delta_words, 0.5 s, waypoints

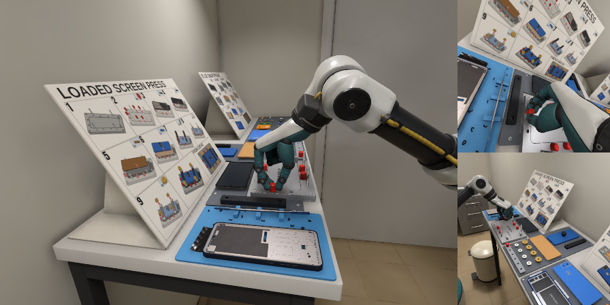R 79 213 442, 0 100 0, -83 -1 55, 5, tips 15 36 124, 24 56 126, 6 56 125, -10 43 56, -22 41 51. Base. Camera 240, -2 31 95, 100 6 0

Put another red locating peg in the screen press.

R down 1 tipaway 0 open 10t500494500i500507500m500506500r500500501l500500500 B500500500
